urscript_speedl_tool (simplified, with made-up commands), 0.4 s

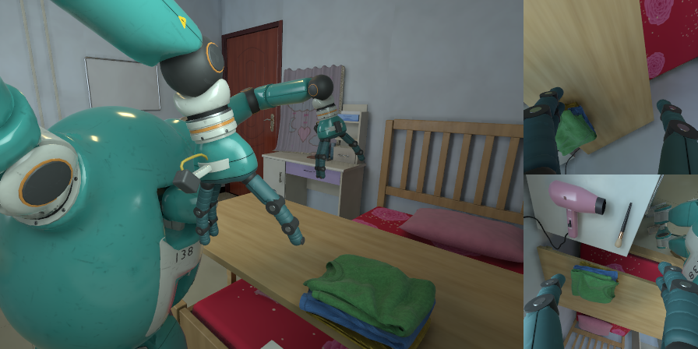R -19 183 387, 27 96 9, -86 20 47, 126, tips 0 -75 145, 12 74 147, -12 74 146. L 240 182 860, 31 95 -3, 90 -28 34, 126, tips 0 75 145, 12 -74 147, -12 -75 146. Base. Camera 1273, 0 24 97, 100 -1 0

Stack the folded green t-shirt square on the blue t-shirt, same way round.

halt
